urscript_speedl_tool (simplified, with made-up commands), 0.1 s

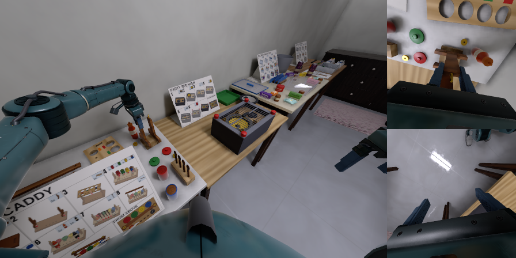R 474 321 193, 0 100 0, -100 0 4, 110. L -289 444 524, 0 100 0, -69 0 73, 35. Base. Camera 604, 0 67 74, 100 0 0

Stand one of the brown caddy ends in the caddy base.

right: speedl(in_tool([0.000, 0.000, 0.000, 0.00, 0.00, 0.00]), a=5)
right: rq_move(0)
left: speedl(in_tool([0.039, -0.012, -0.140, 0.00, 0.00, 0.00]), a=5)
left: rq_move(255)
set_base([0.000, 0.000, 0.00])
